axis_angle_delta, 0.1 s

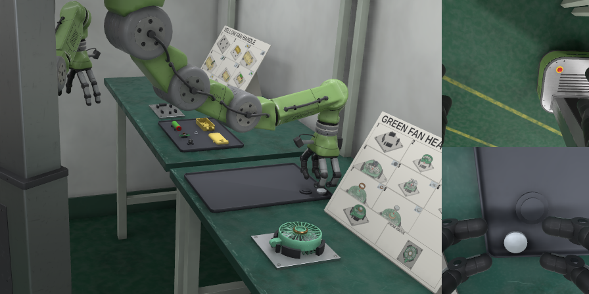R 607 -358 36, -7 4 -100, 50 86 0, 45, tips 19 -30 131, 18 30 131, -18 30 131, -18 -30 131. L 406 426 156, 0 0 -100, 0 -100 0, 126, tips 18 74 147, 18 -74 147, -18 -74 147, -18 74 147. Base. Camera -843 -1190 745, 73 59 -35, 64 -76 5

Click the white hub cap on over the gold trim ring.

right position: 0.0 -0.1 -0.1; rotation: -0.24 -0.97 -0.06 0.5; gripper: 4.5; index: 0.0 0.0 0.0; middle: 0.0 0.0 0.1; ring: 0.0 0.0 0.0
left position: 0.0 0.0 0.0; rotation: -1.00 0.01 0.06 0.1
base: 0.0 0.0 0.0
